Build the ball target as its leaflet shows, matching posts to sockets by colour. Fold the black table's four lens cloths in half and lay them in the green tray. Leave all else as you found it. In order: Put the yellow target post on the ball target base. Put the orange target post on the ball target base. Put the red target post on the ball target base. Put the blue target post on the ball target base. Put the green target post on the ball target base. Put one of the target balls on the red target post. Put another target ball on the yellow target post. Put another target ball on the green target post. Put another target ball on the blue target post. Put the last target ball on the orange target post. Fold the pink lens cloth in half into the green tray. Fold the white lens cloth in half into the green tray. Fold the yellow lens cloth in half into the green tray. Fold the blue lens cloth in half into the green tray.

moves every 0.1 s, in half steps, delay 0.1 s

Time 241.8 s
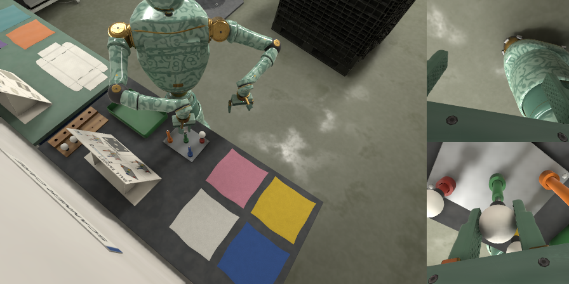C562 R474777414499600500402499482035e403713424 L551787460500600501402500483110e590720519

hold
hold
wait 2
R498498500
R498500500500502498500
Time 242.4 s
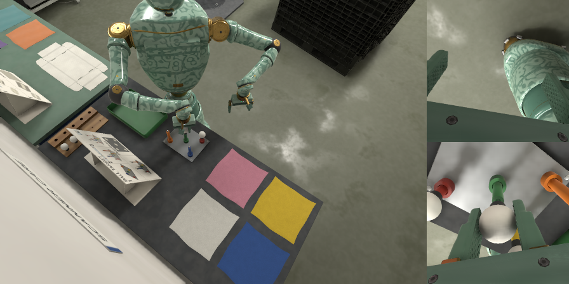C562 R474778414499600500402499482035e403714424 L551787460500600501402500483110e590720519

hold
R500504500
R500506500
R500506500
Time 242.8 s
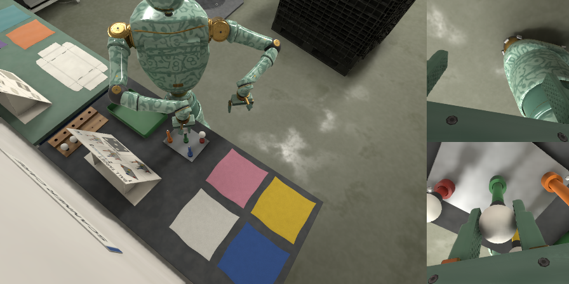C562 R474779414500600500402500483035e403715424 L551787460500600501402500483110e590720519

R500506502
R500508502
R500510502
R498510500
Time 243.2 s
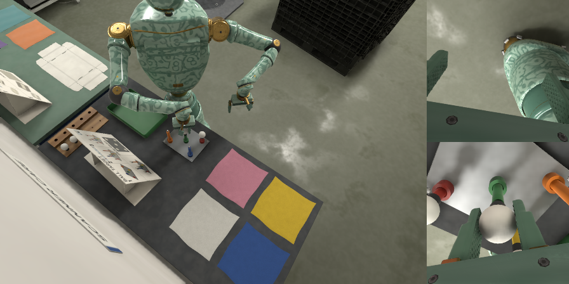C562 R474781414500600500402500483035e403716424 L551787460500600501402500483110e590720519

R498508500
R500508500
R500508502
R500506502
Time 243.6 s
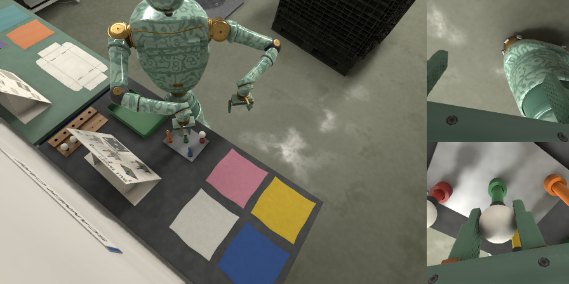C562 R474783414500600500402500483035e403717425 L551787460500600501402500483110e590720519

hold
hold
R500508500
R500512500
R498514502
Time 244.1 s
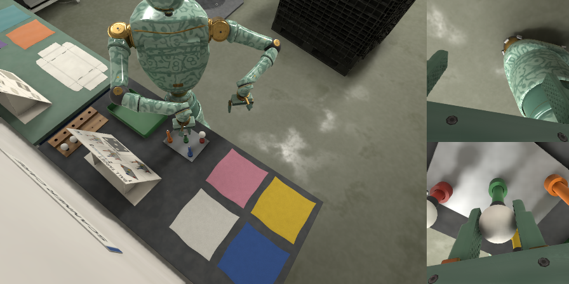C562 R474783414500600500402500483035e403717425 L551787460500600501402500483110e590720519

R498516502
R498518500
hold
hold
hold
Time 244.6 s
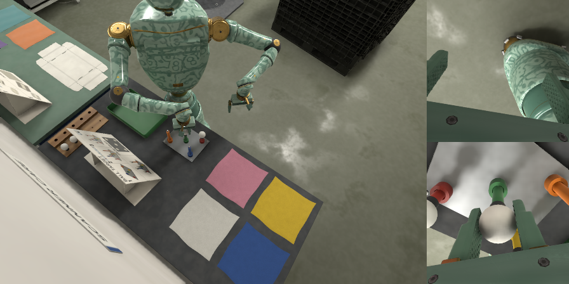C562 R474783414500600500402500482035e403717425 L551787460500600501402500483110e590720519

R498518502
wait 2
R498510500
R498504500502500500523
R498502502
R500498502
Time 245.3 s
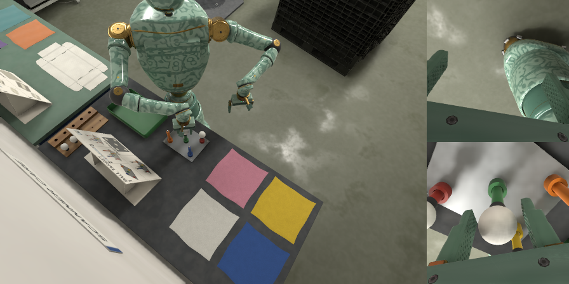C562 R474783414500600501402500482058e403717425 L551788460500600501402500483110e590720519

hold
hold
hold
R500474500
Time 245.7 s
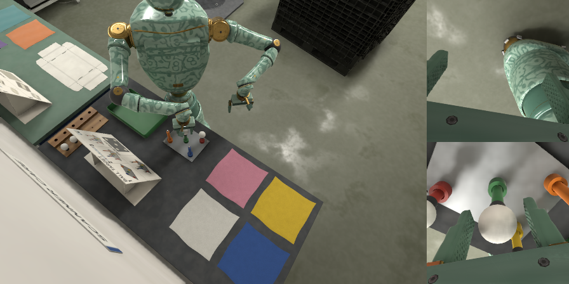C562 R474783414500600500402500482058e403717425 L551787460500600501402500483110e590720519

R498446500498500500500
R486432502498502500500
R464438506500504500500
R435458511500508500500
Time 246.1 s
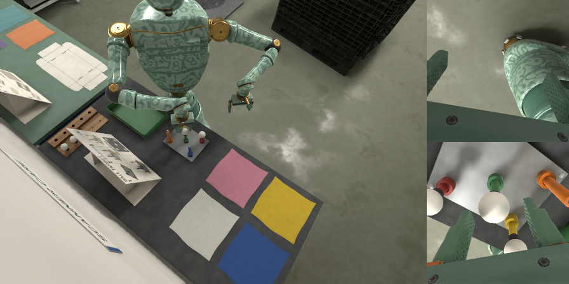C562 R471771414501600499401501484058e399709423 L551787460500600501402500483110e590720519

R410482515500510500500
R396496516502512500500
R391500517502512500500
R391500519502512502500e394500526
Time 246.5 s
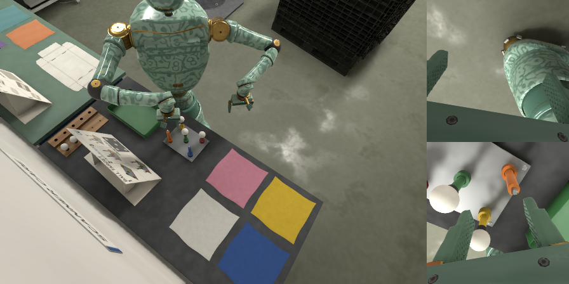C562 R453768417501600499400501491058e384706423 L551787460500600501402500483110e590720519

R391500519502512502500
R391500517502512502500
R391502517502512502500
R393502520502512500500
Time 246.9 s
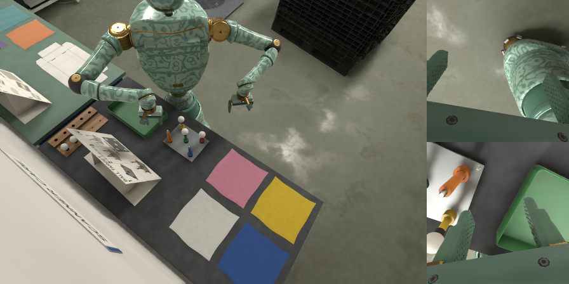C562 R428768420501600499400501500058e357705433 L551787460500600501402500483110e590720519

R393502522502512500500
R392504524502514502500
R394508526502516502500
R397512533502516500500
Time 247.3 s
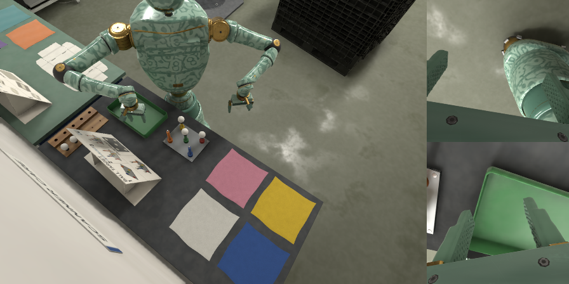C562 R409769424501600499400501509058e342704444 L551787460500600501402500483110e590720519

R396514534502518500500
R398514537502518502500
R398512535500518502500
R400514537500518500500
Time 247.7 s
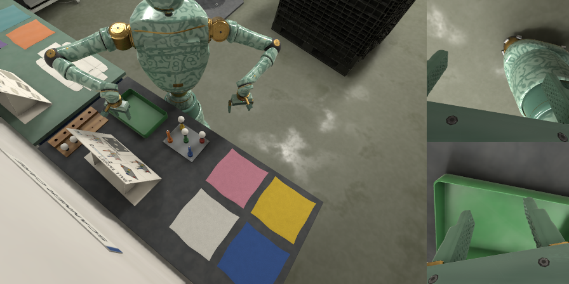C562 R384772432501600499403501523058e324702470 L551787460500600501402500483110e590720519

R398514535500518500500
R400514527502518502500
R404514514502516502500
R406516492500516500500
